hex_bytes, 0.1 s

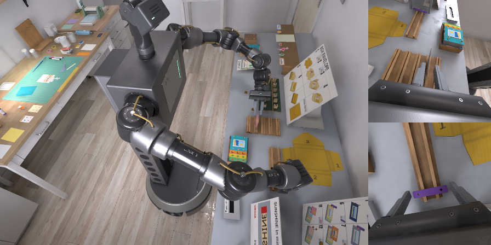R 323 991 361, 6 96 27, 98 0 -22, 98. L 308 928 753, -17 64 -75, -98 1 22, 22. Base. Camera 1018, -9 79 61, 99 12 0

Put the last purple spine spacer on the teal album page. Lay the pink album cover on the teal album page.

800800800800800800433800800800800800800FFF800800800
